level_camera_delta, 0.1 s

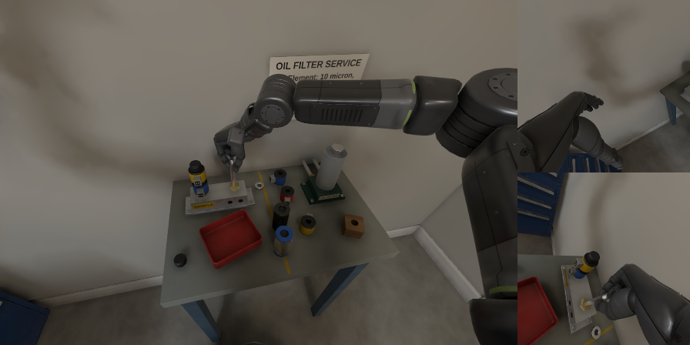R -59 367 400, 1 100 0, -85 1 53, 1, tips 16 35 125, 16 59 126, 7 44 73, -10 40 65, -21 39 59. L -449 123 244, 0 100 0, 21 0 -98, 96, tips 15 12 123, 21 -106 124, 4 -106 125, -13 -107 122, -28 -104 102. Base. Head -12 38. Camera 1310, 2 70 72, 100 -3 0

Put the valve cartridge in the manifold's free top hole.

R500500502500505501499t500518493i503483493m500500497r500500497l500500497 L501500500500500500500
